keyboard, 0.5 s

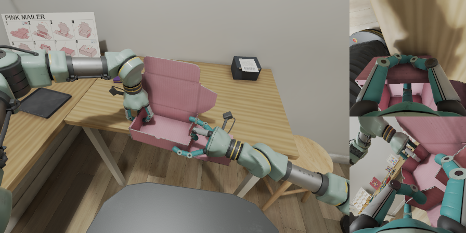R 30 448 345, -88 3 48, 11 98 14, 96, tips 0 27 97, 64 31 147, -60 35 147. L -136 512 449, 0 100 1, -18 -1 98, 2, tips 0 4 144, 6 -3 142, -13 -9 142. Base. Head 8 48. Camera 1339, 0 74 67, 100 0 0

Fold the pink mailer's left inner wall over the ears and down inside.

R> z4 thumb 0 0 1 index -2 -1 1 L> z14
